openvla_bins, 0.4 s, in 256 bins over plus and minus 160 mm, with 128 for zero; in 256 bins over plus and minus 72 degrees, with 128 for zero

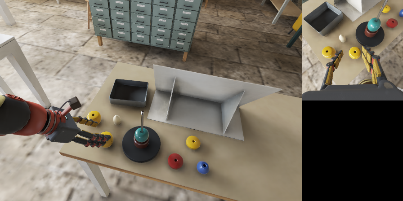R -188 111 583, 41 29 86, 60 62 -50, 69. Camera 604, 6 -66 -74

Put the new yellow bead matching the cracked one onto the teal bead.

91 81 149 129 121 120 145
